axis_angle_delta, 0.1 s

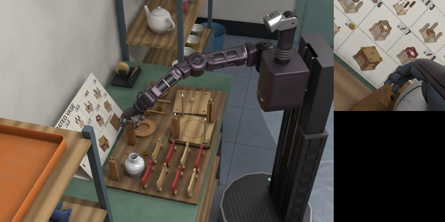R 700 -42 128, 0 0 -100, 92 -39 0, 44, tips 13 11 104, 20 68 105, 5 68 105, -8 34 56, -18 33 50. Base. Camera 649 1368 1468, -6 -74 -67, -99 12 -4

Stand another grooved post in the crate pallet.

position: 0.0 0.1 -0.3; rotation: 0.02 -0.80 0.61 0.1; gripper: 4.5; thumb: 0.0 0.0 0.0; index: 0.0 0.0 0.0; middle: 0.0 0.0 0.0; little: 0.0 0.0 0.0
base: 0.0 0.0 0.0
